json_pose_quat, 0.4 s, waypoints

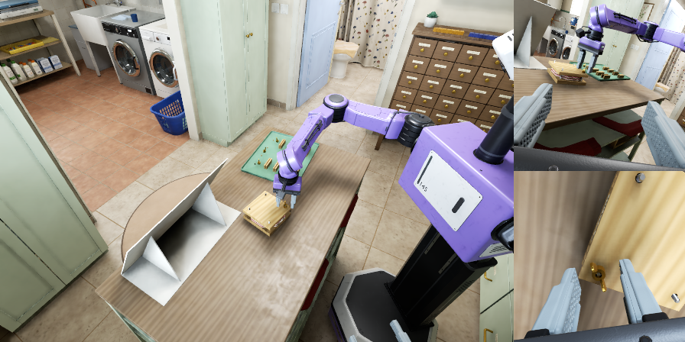R 533 -210 77, 0 0 -100, 94 -35 0, 42. L 467 285 162, 8 -100 6, -99 -7 13, 94. Base. Camera 771 449 868, -14 -73 -67, -98 20 -1
{"right": {"position": [0.533, -0.210, 0.077], "rotation": [0.000, 0.820, 0.572, 0.002], "gripper": 0.042}, "left": {"position": [0.467, 0.285, 0.162], "rotation": [0.529, 0.532, -0.431, 0.501], "gripper": 0.094}, "base": [0.000, 0.000, 0.000]}

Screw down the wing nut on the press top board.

{"right": {"rotation": [0.000, 0.809, 0.588, 0.002]}, "left": {"position": [0.467, 0.284, 0.162]}}
